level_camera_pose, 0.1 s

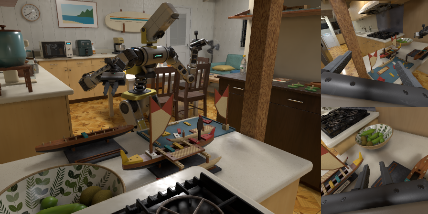R -234 244 1024, -8 50 -87, -99 2 10, 26. L 282 65 1700, 0 7 -100, -92 38 3, 110. Base. Camera 1276, 0 29 96, 100 0 0
R441561506492550413401502510026 L571516675500507400408538503110 B500500500

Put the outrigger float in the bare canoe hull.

R460561506507549413400502493026
